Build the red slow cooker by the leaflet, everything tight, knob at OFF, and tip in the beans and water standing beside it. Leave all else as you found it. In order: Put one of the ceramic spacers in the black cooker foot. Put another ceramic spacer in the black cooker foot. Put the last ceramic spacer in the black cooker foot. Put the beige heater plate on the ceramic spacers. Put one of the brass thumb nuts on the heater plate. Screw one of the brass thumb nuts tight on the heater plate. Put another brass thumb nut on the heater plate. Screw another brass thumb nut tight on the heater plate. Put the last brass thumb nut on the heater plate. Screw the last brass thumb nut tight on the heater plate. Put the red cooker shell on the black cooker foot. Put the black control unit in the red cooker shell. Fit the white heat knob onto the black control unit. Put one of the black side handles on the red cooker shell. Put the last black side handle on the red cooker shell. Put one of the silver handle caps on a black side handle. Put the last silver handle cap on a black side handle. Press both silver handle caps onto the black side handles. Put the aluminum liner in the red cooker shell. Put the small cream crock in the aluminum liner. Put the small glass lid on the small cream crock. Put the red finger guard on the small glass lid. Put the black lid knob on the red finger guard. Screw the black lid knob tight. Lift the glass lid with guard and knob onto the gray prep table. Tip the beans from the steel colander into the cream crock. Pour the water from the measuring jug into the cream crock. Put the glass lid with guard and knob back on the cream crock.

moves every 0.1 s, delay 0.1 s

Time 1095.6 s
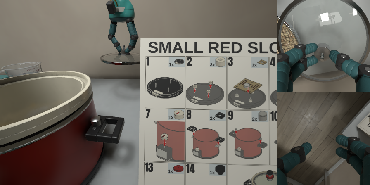C529 R622492219500600500438500578040t500471646i512528647m488528646e602447147 L485511360500600501406500533017t500517644i512482646m488484646e417444329 E545529

L522469469500514501500
L523469468500514500500
L522470468499514500500
L522470467499515500500
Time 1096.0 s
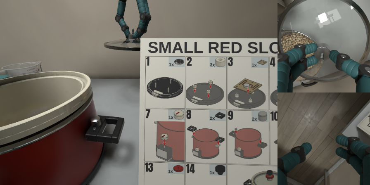C529 R622492219500600500438500578040t500471646i512528647m488528646e602447147 L495499346500600501415500552017t500517644i512482646m488483646e421440329 E545529

L523472467500515500500
L525476465500515500500
L526481464500515500500e526489501
L527488461500515500500e528488500
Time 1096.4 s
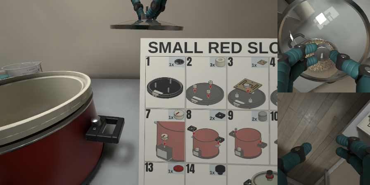C529 R622492219500600500438500578040t500471646i512528647m488528646e602447147 L505488332500600501429500570017t500517644i512482646m488483646e429436330 E545529

L527495461500514500500
L527498460499514500500
L528499460499515500500
L528499460500515500500
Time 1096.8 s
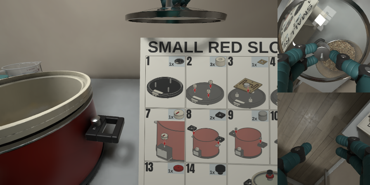C529 R622492219500600500438500578040t500471646i512528647m488528646e602447147 L517485315500600500445500584017t500517644i512482646m488483646e442432330 E545529

L528499460500514500500
L528499461500514500500
L527499462499514500500e539494489
L523499467499512500500
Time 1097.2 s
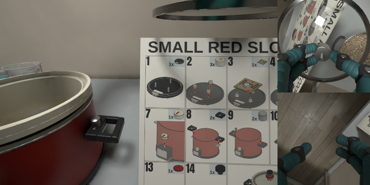C529 R622492219500600500438500578040t500471646i512528647m488528646e602447147 L529485298500600501465499594017t500517644i512482646m488483646e459431328 E545529

L519499472500510499500
L515500479500508499500
L510500485500505500500t500479491i500520492m500516494
L505499493500502500500
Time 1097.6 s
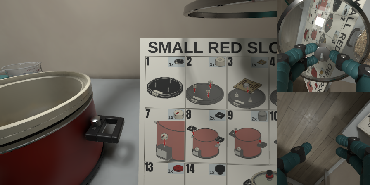C529 R622492219500600500438500578040t500471646i512528647m488528646e602447147 L537486287500600500478500598017t500517644i512482646m488483646e472429324 E545529

hold
hold
hold
Lt500481491i500518492m500514494 B499500503
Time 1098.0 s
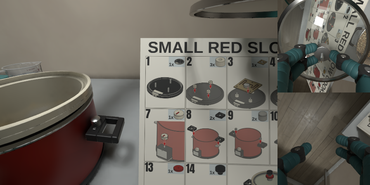C529 R622492219500600500438500578040t500471646i512528647m488528646e602447147 L538485286500600500479500598017t500517645i512482646m488484646e474429323 E545529

Lt500482492i500518493 B498501511
Lm500513495 B496502522
L499499500 B494503534
B492504546
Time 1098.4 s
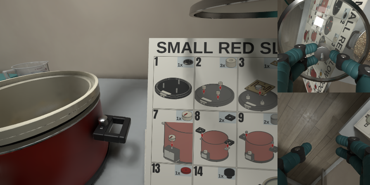C529 R622492219500600500438500578040t500471646i512528647m488528646e602447146 L538486286500600500479500598018t500517645i512482646m488484646e475429323 E545529

B490505556
B488505563
B486505570
B485506575
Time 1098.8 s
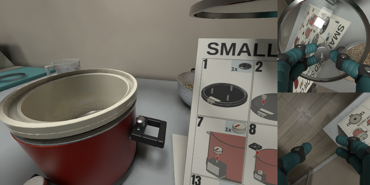C529 R622492219500600500438500578040t500471646i512528647m488528646e602447147 L538486286500600500479500598018t500517645i512482646m488484646e473429323 E545529

B486506577
B486506578
B485506579
B486506575
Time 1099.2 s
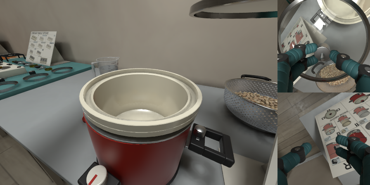C529 R622492219500600500438500578040t500471646i512528647m488528646e602447147 L538486286500600500479500598018t500517645i512482646m488484646e473429323 E545529

B487505570
B488505564
B489505557
B491504547
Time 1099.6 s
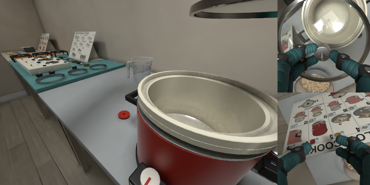C529 R622492219500600500438500578040t500471646i512528647m488528646e602447145 L538486286500600500479500598018t500517645i512482646m488484646e477429323 E545529

B494503536
B496502525
B498501512
hold
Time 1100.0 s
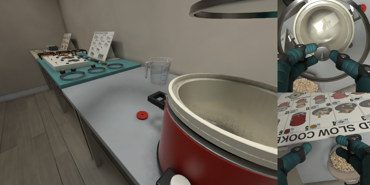C529 R622492219500600500438500578040t500471646i512528647m488528646e602447147 L538486286500600500479500598018t500517645i512482646m488484646e474429323 E545529

hold
B500500500 E497500
E480500
E450500
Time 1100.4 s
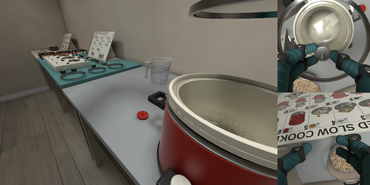C529 R622492221500600500436500577040t500471646i512528647m488528646e604447149 L537486286500600500477500597018t500517645i512482646m488484646e472429322 E544529

E415500
E386500
E370500
E371500
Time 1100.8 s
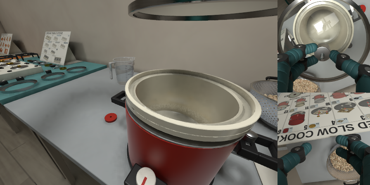C529 R617492263500600500414500551040t500471646i512528647m488528646e624447189 L514486296500600500445500584018t500517645i512482646m488484646e441429307 E524529

E389500
E420500
hold
hold
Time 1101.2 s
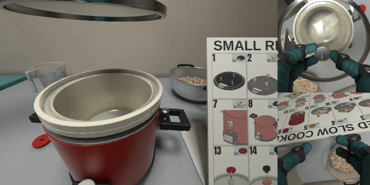C529 R589492311500600500400500508040t500471646i512528647m488528646e627447248 L482486295500600500414500551018t500517645i512482646m488484646e411429274 E498529

hold
hold
hold
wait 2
L500507499
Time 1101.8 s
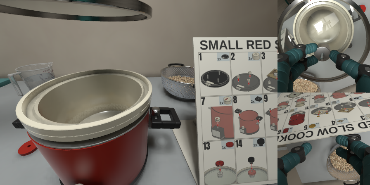C529 R585492315500600500400500504040t500471646i512528647m488528646e626447253 L479486295500600500412500548018t500517645i512482646m488484646e409429270 E496529

L500516499
L500526498
L499530498
L500532498
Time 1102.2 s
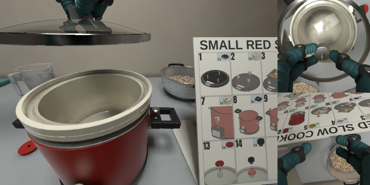C529 R585492315500600500400500504040t500471646i512528647m488528646e626447253 L479494294500600500412500548018t500517645i512482646m488484646e409432271 E496529

L500529498
L500523498
L500516499
hold
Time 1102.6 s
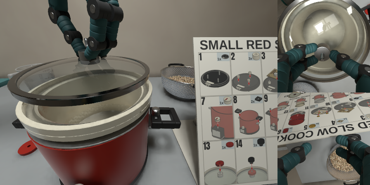C529 R585492315500600500400500504040t500471646i512528647m488528646e626447253 L479505293500600500412500548018t500517645i512482646m488484646e408438274 E496529

L500502500
L500499500
hold
hold
L499503502499500499500
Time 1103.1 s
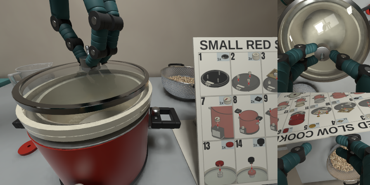C529 R585492315500600500400500504040t500471646i512528647m488528646e626447253 L479507293500600500412500548018t500517645i512482646m488484646e408439274 E496529

L498508504498500498500
L498509503
L500506501
L501504500
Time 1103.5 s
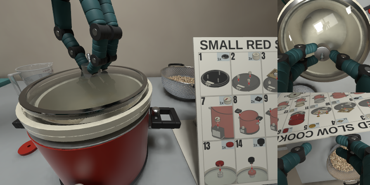C529 R585492315500600500400500504040t500471646i512528647m488528646e627447253 L479510294502600499412502548018t500517645i512482646m488484646e407441274 E496529

L500504500
L500506500
L500506500
L500504500
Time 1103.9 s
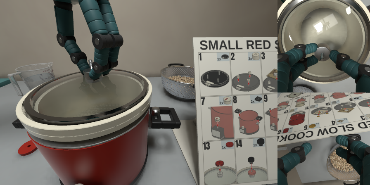C529 R585492315500600500400500504040t500471646i512528647m488528646e626447253 L479513294502600499412502548018t500517645i512482646m488484646e407442275 E496529

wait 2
L500500499t500486495i500514495m500510496
Lt500495499i500505499m500504499
Lt500501500i500499500m500499500
Lt500502500i500498500m500498500
Lt500503500i500497500m500497500
Lt500504500i500496500m500496500
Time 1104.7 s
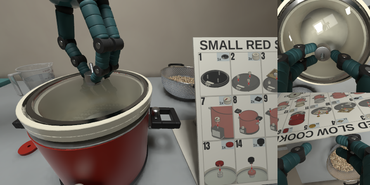C529 R585492315500600500400500504040t500471646i512528647m488528646e626447253 L479513294502600499412502548022t500520645i512480647m488482646e407443275 E496529

L500500500t500508500i500492500m500491500
Li500494500
Lm500494501
Lt500502500
